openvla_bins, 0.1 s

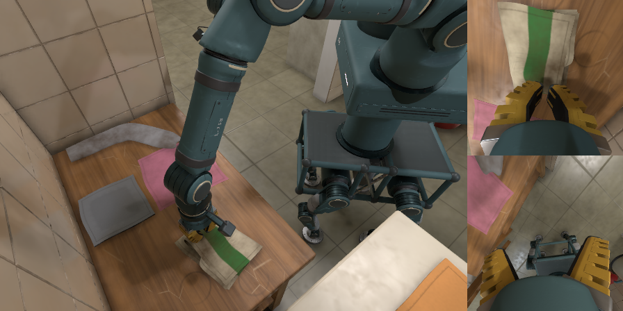R -19 -264 855, 3 65 76, 16 -75 64, 87. L -76 175 652, 3 66 75, -72 54 -44, 9. Camera 1231, -3 -65 -76

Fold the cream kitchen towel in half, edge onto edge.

128 128 128 128 128 128 254 128 130 129 128 126 126 25
